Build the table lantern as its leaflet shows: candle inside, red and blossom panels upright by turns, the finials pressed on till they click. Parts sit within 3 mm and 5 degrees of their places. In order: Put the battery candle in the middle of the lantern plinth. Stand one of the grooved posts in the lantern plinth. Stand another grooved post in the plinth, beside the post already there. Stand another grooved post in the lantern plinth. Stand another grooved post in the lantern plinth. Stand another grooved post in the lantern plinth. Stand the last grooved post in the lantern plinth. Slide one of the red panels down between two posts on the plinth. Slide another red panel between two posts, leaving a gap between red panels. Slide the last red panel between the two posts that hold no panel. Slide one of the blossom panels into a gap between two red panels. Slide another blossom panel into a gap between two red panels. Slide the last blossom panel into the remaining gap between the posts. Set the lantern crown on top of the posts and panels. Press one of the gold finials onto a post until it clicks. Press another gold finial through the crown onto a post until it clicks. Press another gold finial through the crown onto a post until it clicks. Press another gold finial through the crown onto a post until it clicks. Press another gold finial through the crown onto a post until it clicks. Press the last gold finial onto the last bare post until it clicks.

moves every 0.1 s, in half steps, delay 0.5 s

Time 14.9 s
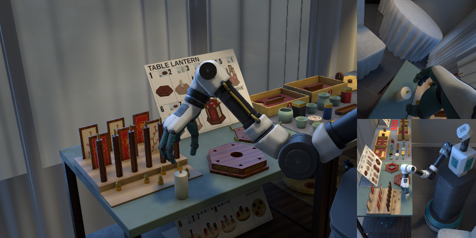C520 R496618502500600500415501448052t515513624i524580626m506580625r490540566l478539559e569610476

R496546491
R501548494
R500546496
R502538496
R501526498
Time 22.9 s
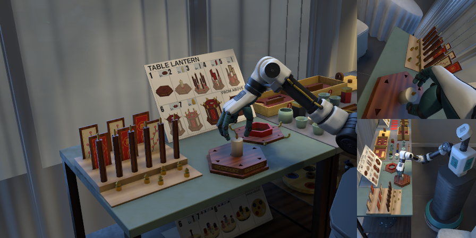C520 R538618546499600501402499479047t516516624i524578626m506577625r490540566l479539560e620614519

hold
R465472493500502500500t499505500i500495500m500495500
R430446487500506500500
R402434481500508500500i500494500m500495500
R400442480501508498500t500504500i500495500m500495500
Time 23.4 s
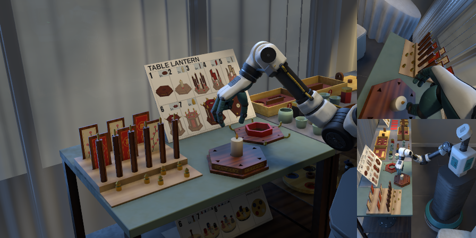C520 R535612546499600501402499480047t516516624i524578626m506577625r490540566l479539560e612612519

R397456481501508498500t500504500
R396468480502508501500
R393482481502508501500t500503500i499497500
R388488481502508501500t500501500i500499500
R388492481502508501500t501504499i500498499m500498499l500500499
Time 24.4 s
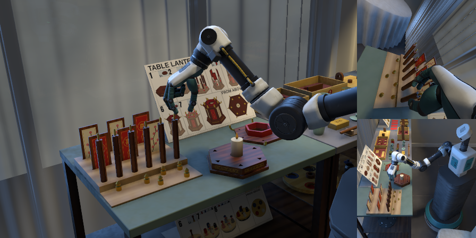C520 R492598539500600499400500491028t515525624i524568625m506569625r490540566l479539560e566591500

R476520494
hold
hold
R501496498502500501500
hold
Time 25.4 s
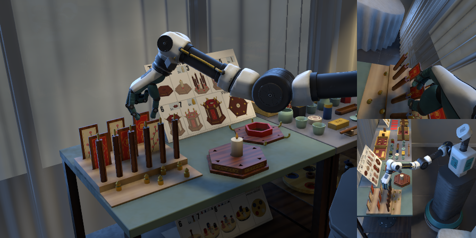C520 R470600536500600500400500497029t515524625i524569626m506569625r490540566l478540560e557572495

R502542496
R502530496
R502514496
hold
hold
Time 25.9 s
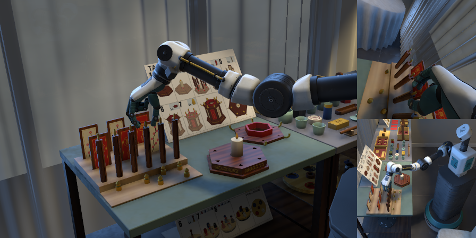C520 R470609536500600500400500497029t515524625i524569626m506569625r490540566l478540560e558577494

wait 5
Rt500507500i500495500m500496501
hold
Rt500507500i500494500m500495500
Rt500506500i500494500m500494500
Rt500506500i500494500m500494500
Rt500501500i500494500m500494500
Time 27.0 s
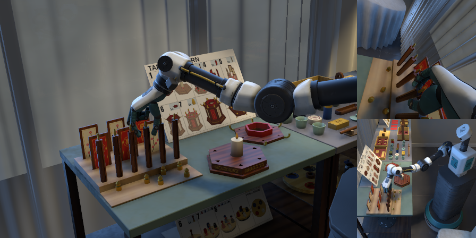C520 R470614536500600500400500497029t515524625i524569626m506569625r490540566l478540560e558579494

R502496496t500505498i500498499m500499499
Rt500507497m500499498r500501498l501500498
R502486496r500500497
R502470496i499498499l500500497
R502454496t501505499i499497499m500497499r500500497
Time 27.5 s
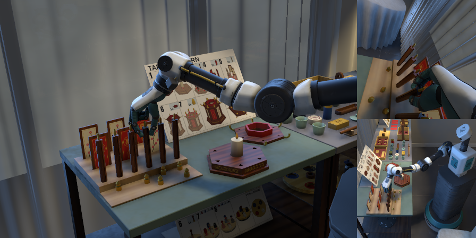C520 R470613536500600500400500497014t515532626i524561626m506561626r490540566l478540560e558579494

R502450496
R502460496r500501498l500500498
R502476496
hold
hold
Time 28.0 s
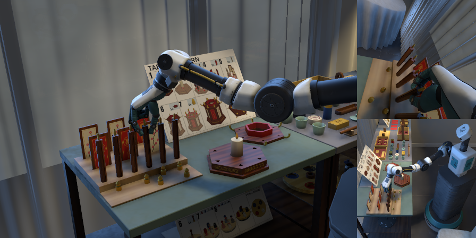C520 R470609536500600500400500497014t515533624i524561626m506562625r490540563l479540557e558578494

hold
R502474496
R502448496
R502414496
R503400495
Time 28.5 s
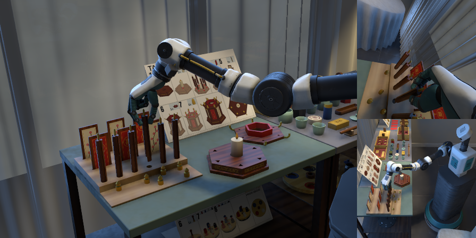C520 R470604536500600500400500497014t515533625i524561625m506562625r490541561l478540555e557575494

R504384497
R510380498
R521382502500502500500
R536392505500506500500
R554426510500510500500
R567462514500512500500
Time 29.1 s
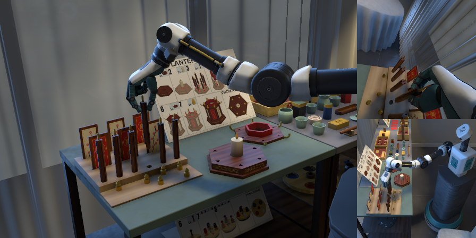C520 R470588535500600500400500497014t515533625i524561625m506562625r490541561l478540555e555563495

R577490522501512498500
R586496533500514500500
R595496547500518500500
R598498559500518500500
R594498571500518500500
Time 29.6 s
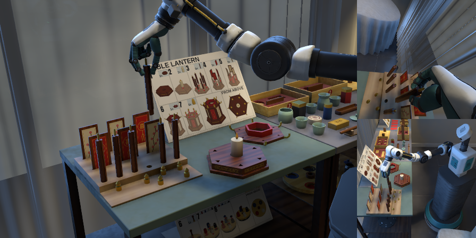C520 R478565537499600500400499502014t515533625i524561625m506562625r490541561l478540555e557558498

R585498580498516499500
R579498586498516499500
R577500587500516500500
R580508580500516500500
R586522560500516500500
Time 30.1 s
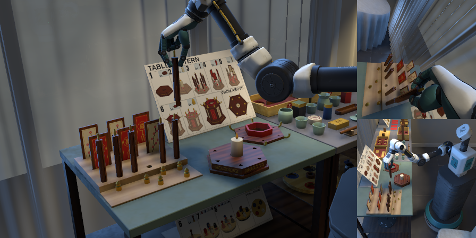C520 R501564551498600501401498517014t515533625i524561625m506562625r490541561l478540555e564572508

R593538539500518500500
R591556507502516501500
R585568479500514500500
R577574456500510500500
R571576449500510500500
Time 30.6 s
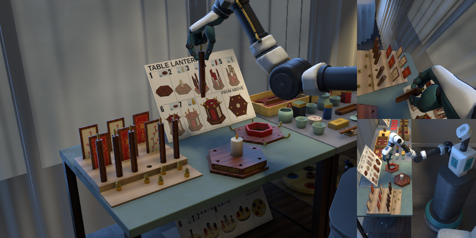C520 R521566571498600500405498530014t515533625i524561625m506562625r490541561l478540555e578575522

R570576446500510500500
R568576447498510499500
R562574449498508499500
R552570457497506501500
R531560471
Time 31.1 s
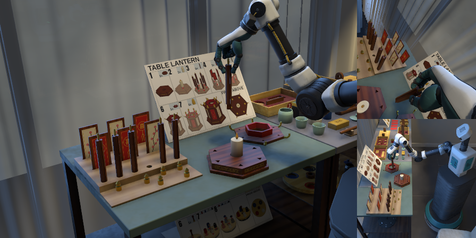C520 R540581568498600501408497540014t515533625i524561625m506562625r490541561l478540555e605597528

R513548484
R501528494
hold
hold
hold
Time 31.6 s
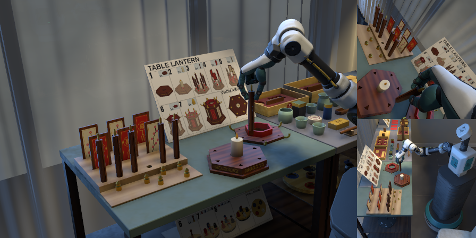C520 R555600557498600502411497546014t515533625i524561625m506562625r490541561l478540555e642600530

hold
hold
R496496498
R495498497
hold
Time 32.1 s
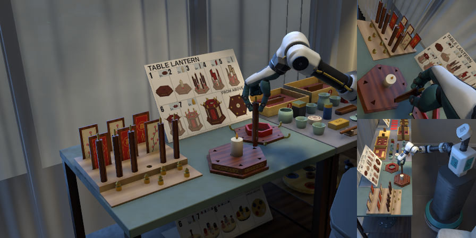C520 R556606556498600501412498547014t515533625i524561625m506562625r490541561l478540555e646599530

hold
hold
R501500498
R501504498
R499508497
R498506499
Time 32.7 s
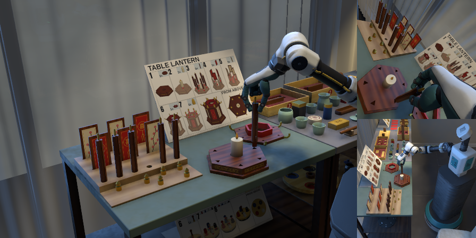C520 R555606556498600501411498546014t515533625i524561625m506562625r490541561l478540555e645601529

R499506497
R499506497
hold
hold
hold
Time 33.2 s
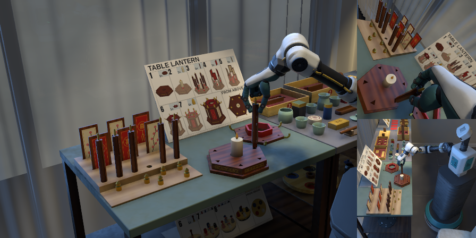C520 R556608557498600501412497547014t515533625i524561625m506562625r490541561l478540555e645601529

R497504496
R497512496501500498500
R497516496
R499512497
hold
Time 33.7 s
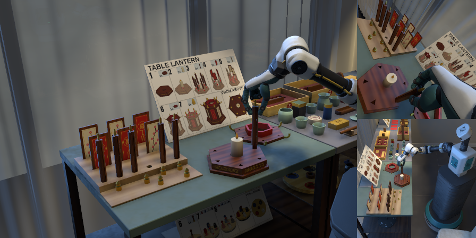C520 R556609557498600501412497547014t515533625i524561625m506562625r490541561l478540555e646601529

hold
hold
Rt501504499m500498499
Rt500501500i500499500m500499500
Rt500499500i500501500m500501500
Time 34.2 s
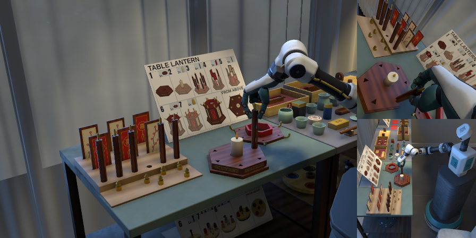C520 R555612556498600501411498546014t515533625i524561625m506562625r490541561l478540555e645604527

Rt500497500i500503500m500504500
Rt500495500i500506500m500506500
Rt500493500i500507500m500507500r500500502l500500502
Rt500495500m500504500r500499503
Rr500499504
Rr500500502l500500502
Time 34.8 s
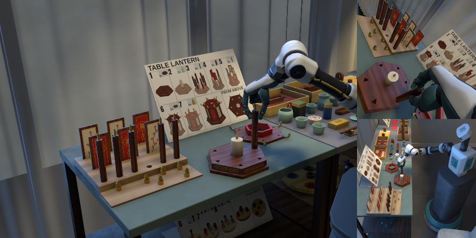C520 R555612557498600501411498547017t515531625i524562626m506563625r490541561l478540555e645604527

Rr500500502
hold
Rl501500501
R499494497r500500501
R499478497l501500501
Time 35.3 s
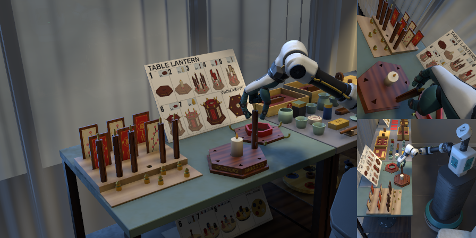C520 R555612556498600501411498547029t515525625i524569626m506569625r490540564l478540557e645604527

R499458497
R499442497
R495434497
R474436493502496501500
R449442489500490500500
R422462482500484500500
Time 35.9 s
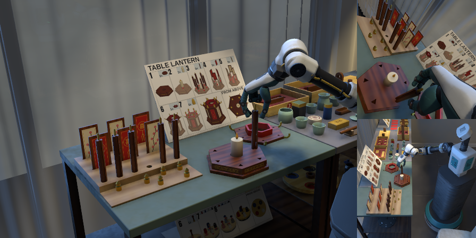C520 R556609556498600501412498547030t515525625i524569626m506569625r490540566l479539559e645603528

R405482478501482498500
R395496477501480498500
R391496475501478498500
R391496475501478498500
R391496475501478498500
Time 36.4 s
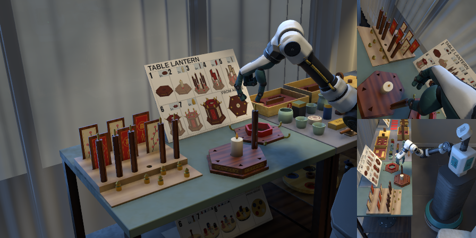C520 R547595555498600501409497541030t515525625i524569626m506569625r490540566l479539559e620607526

R389498476501478498500
R389498476502478501500
R389502476502478501500
R390504477502478501500
R395508477502480501500
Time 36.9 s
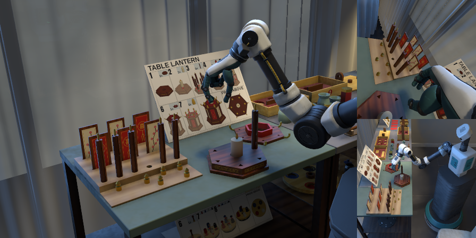C520 R521595550499600500403500524030t515525625i524569626m506569625r490540566l479539559e584604510

R400512480502482501500
R419516483500484500500
R443518488501490503500
R471514494501496503500
hold
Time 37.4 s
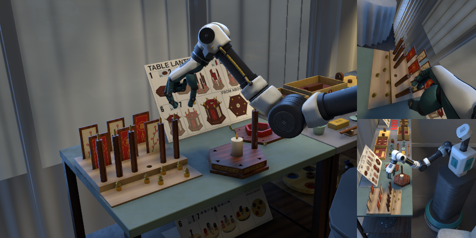C520 R493596545501600500400501505030t515525625i524569626m506569625r490540566l479539559e567590501

hold
hold
hold
hold
R502498496
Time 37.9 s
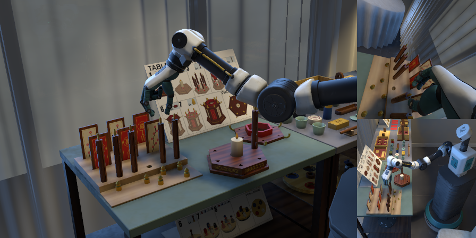C520 R480600542501600500400501497030t515525625i524569626m506569625r490540566l479539559e561581499

hold
hold
hold
R502516496
R504536497500498500500
R504552497
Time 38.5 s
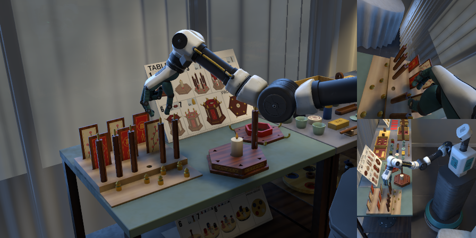C520 R481600542500600500400500497030t515525625i524569626m506569625r490540566l479539559e561581499

R502548496
R502542496
R502530496
R502514496
hold
hold
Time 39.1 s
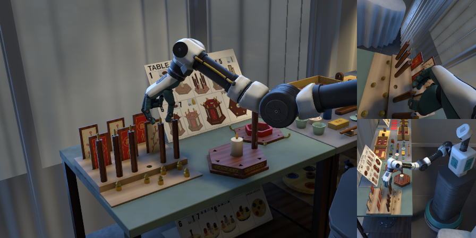C520 R481609542500600500400500496030t515525625i524569626m506569625r490540566l479539559e563586498

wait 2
Rt500506500i500494500m500495500
hold
Rt500506500i500494500m500495500
Rt500505500i500494500m500495500
Rt500505500i500494500m500495500
Rt500505500i500494500m500495500
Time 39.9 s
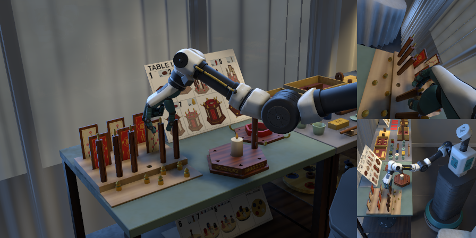C520 R481614542500600500400500496029t515525625i524569626m506569625r490540566l479539559e564588498

Rt500502499i499497499m500499499
Rt500507498i499496499m500498499r500500499l500500499
R501496498r500500497l500500498
R501486498t501507498i499497499
R501474498r500500497l500500498
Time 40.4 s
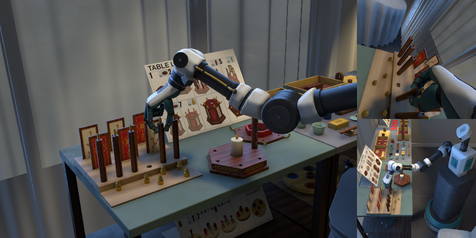C520 R481613542500600500400500496014t515531625i524560626m506561626r490540566l479539559e564588498

R502464496
R502462496r500501498l500501498
R502462496
R500468496
R502480496
